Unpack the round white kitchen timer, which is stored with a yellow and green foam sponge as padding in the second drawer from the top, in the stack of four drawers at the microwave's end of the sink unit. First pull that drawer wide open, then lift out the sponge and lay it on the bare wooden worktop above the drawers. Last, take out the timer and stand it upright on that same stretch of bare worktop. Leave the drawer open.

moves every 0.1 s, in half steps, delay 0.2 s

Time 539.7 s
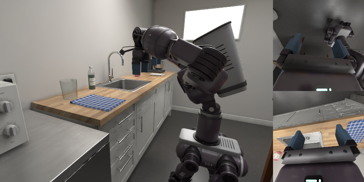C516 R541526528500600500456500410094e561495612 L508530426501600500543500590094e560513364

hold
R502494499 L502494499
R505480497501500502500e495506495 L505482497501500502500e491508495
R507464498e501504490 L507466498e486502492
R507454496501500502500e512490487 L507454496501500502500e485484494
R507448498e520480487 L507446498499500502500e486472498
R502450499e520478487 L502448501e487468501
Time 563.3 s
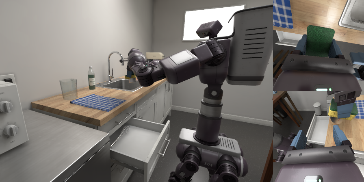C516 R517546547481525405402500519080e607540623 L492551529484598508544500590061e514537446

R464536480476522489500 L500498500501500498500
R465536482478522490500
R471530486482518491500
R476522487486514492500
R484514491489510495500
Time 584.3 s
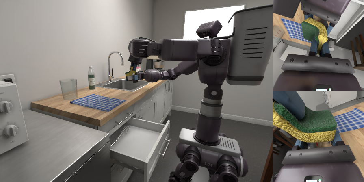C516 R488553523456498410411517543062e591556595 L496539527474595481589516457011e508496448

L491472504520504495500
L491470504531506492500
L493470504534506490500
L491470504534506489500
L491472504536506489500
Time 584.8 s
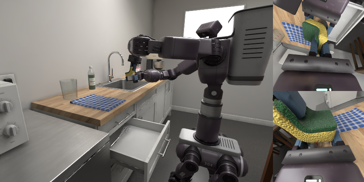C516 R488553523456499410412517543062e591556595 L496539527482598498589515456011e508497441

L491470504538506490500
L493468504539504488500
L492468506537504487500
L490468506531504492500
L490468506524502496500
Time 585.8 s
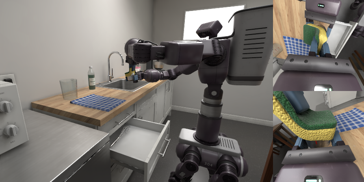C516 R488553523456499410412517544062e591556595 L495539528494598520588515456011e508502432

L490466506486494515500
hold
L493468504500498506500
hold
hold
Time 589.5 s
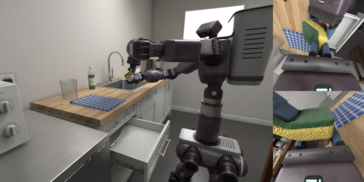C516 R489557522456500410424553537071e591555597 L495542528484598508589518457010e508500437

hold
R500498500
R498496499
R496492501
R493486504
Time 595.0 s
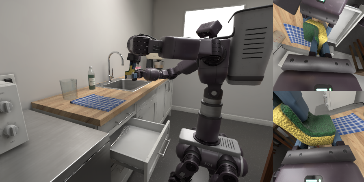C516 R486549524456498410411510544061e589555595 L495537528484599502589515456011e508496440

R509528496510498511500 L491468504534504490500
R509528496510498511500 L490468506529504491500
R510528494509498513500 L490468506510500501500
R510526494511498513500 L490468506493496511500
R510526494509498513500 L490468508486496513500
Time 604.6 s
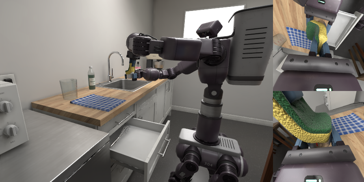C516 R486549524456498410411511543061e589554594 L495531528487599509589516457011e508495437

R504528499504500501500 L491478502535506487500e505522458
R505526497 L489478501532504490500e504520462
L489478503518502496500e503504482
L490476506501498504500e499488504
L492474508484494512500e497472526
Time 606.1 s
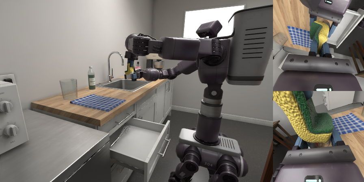C516 R485550525455499411411507544063e589555594 L490533530487599506589515456011e508496441

R513520489510496511500 L489484503507500504500e500498494
Le501494498
R513518489 L489482503e501492498
Le500492500
Le501492498
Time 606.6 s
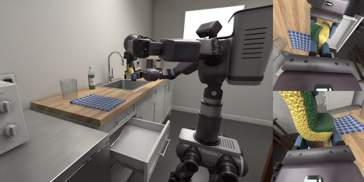C516 R485550525455499411411504545063e589555594 L490533530490599512589515456011e508497439

Le501492498
Le501494498
R513518489505498505500 L494488500503498505500e501494498
R511518490501498498500 L498496499500498506500e501496496
R513518491498496491500 L505504495498498508500e501498496
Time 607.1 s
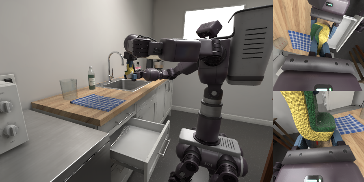C516 R485550525455499411411504545064e589555594 L490533531489599513589515456011e508497439

R511514490494496484500 L513512491494498507500e501500498
R508510494490498477500 L517516490494498507500e499500496
R505508495487498472500 L512514493e499502496
R505504497486500469500 L509510496498498501500e501502496
R502500499486500469500 L507508496e501502498
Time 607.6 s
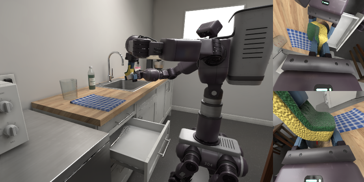C516 R486552524456500410412521543064e589554595 L493536529485598509588517457010e508498438

R502502499487500472500 L507506496e501502498
R500502500488500476500 L505506495e499502496
R498500499492500483500 Le501500498
R500500500496500491500 Le500502500
L504500499e500500500
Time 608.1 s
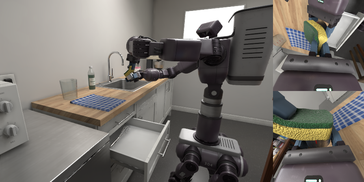C516 R487552523456500410422549538062e589553597 L494537528484598508589518457010e508498437

Le500502500
Le500500500
Le500500500
Le500500500
R497500503502500501500 Le500500500
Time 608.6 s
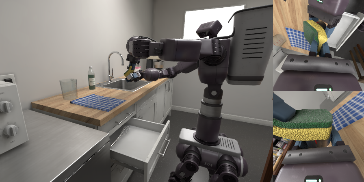C516 R487553523456500410423553537062e589552597 L494537528484598508589518457010e508498437

R497500503503500505500 Le500500500
R497500503505500512500 L500502500e499500502
R497500503509500521500 Le499502502
R495502503512500524500 L498502501e499502502
R498500501509502519500 Le499500502
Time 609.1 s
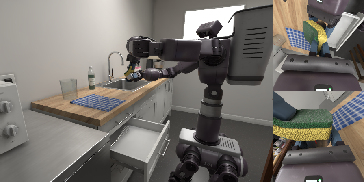C516 R487553523457500410421549538062e589553597 L494537528484598508589518457010e508498437

R500498500505500512500 Le500500500
R501500498502500507500 L500500500e500500500
Le500500500
Le500500500
Le500500500
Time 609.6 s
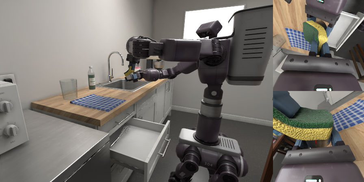C516 R486553524456500410416534541062e589554595 L494538528484598508589517457010e508498438

Le500500500
Le500500500
R500500500500500500510 L502482499
R500500500500500500506
L500490500
hold
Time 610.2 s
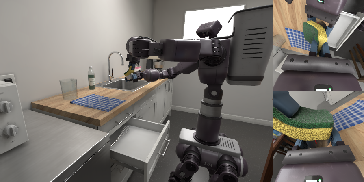C516 R486552524456500410416535541062e589554595 L494536528484598508589517457010e508497438

hold
hold
R500498500
R498492501
R495484505
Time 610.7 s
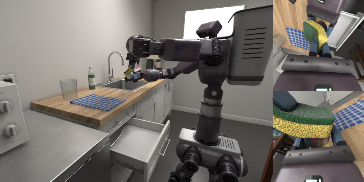C516 R486553524456500410416534541068e589554595 L494536528484598508589518457010e508497438

R490474506
R490470506
R491474504
R495484503
R498492501
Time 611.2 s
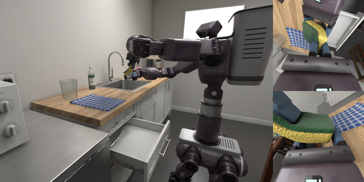C516 R485547525456500410416534541068e587550596 L494535528484598508589518457010e508497438

hold
hold
R500500500502500501490
R500500500502500501490
R500500500500500500490
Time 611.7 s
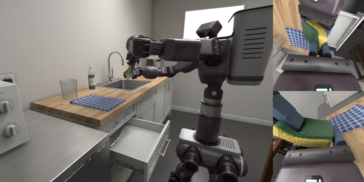C516 R484546525456500410416534541068e587550597 L494536528484598508589518457010e508497438

hold
hold
R500500500500500500490
R500500500500500500490
R500500500500500500490
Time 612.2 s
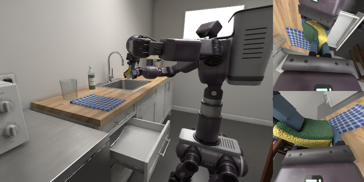C516 R484546525456500410416534541063e587550597 L494536528484598508589518457010e508497438

hold
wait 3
R500500500503500505500 L500492500
R500500500506500510500 L498484501502500499500
R502502501508500517500 L495474503505502497500
R502504499511500522500 L493466504507502496500
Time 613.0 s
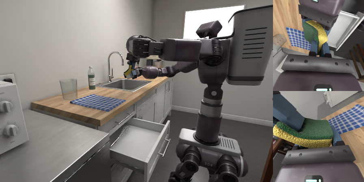C516 R484546525456500410415533541062e587550597 L494535528484598508589518457010e508497438

R505506497514500526500 L488468505507502498500
R507510498515500529500 L483472508507500498500
R507516496516500531500 L481476509508500500500
R508516494518498532500 L479480509508500502500
R510518492518498532500 L479482509
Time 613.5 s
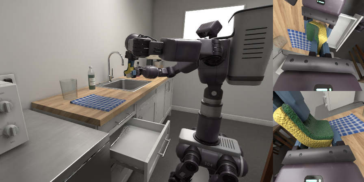C516 R484543525456499410411513544062e587551596 L492532529489599512589515457011e508497438

R513518491518498532500 L479480509505500503500
R515520492517496529500 L479480509
R515518490513496522500
R516520488508496515500 L484478506
R516520488508496510500
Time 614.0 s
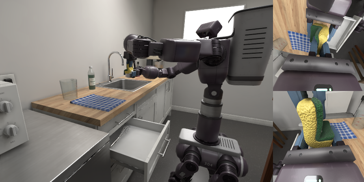C516 R484543526455499411412486545062e588552595 L489532531491599514589514456011e508498439

hold
hold
R518520486510496515500 L482474505
R518520486513496522500 L479472507
R518520486515494523500 L477470508
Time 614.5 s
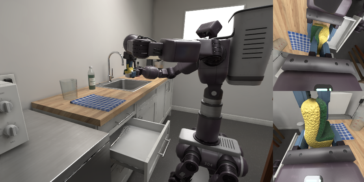C516 R484543526454499411413482545062e588553595 L489533531492599513589514456011e508498439

R519522484515494523500 L475468508
hold
R521522483509496513500
hold
hold
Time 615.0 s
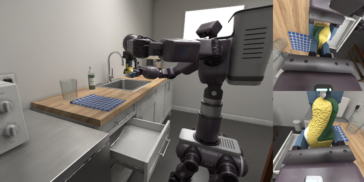C516 R484543526454499411415471544063e588554594 L488532531492599513589513455011e508498440

R521524483509492513500 L479478507511498507500
R521524483512492516500 L475482508515498506500
R519522482512494516500 L473484507515498506500
R519520482510496515500 L473482509513498506500
R519518482509494513500 L477482508
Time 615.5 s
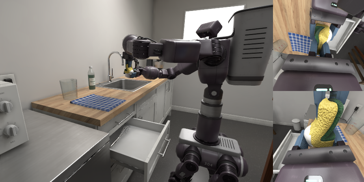C516 R484543526454499411416466543063e588554594 L487533531494598517589513456011e508499439

R519518482508494510500
R520516480
hold
hold
hold
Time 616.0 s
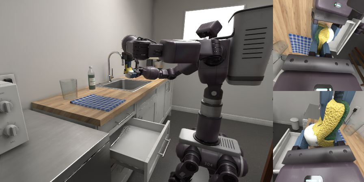C516 R484544526454499411418463543063e589555594 L486533532495598519589513456011e508500439

hold
hold
hold
hold
L484480506507498506500
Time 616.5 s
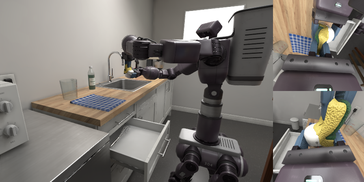C516 R485544526454499411418463543063e589555594 L486533532494598519589514456011e508500439

hold
R515514481506494508500 L483480508
R515516481508494510500 L481478509
R517516482510494511500 L478476511
R517516482511494513500 L474472512504496509500
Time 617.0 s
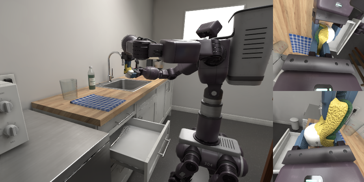C516 R485544526454498411418462543063e589555594 L486533532495598519589513456011e508500439

R518516480511494513500 L474470514
R520518480509494513500 L474470512
R520520479510492511500 L477470510
hold
hold
